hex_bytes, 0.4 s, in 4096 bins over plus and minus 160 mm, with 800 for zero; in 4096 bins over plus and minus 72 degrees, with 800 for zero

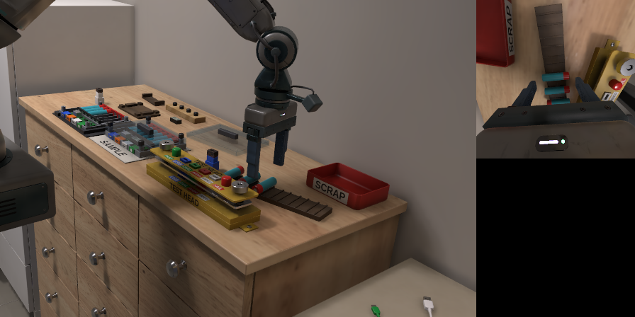R 81 373 938, 0 100 0, -60 0 -80, 79. Base. Camera 1336, 3 36 93, 100 -7 0

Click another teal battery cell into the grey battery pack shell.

7FF7FF89680080080047C800800800
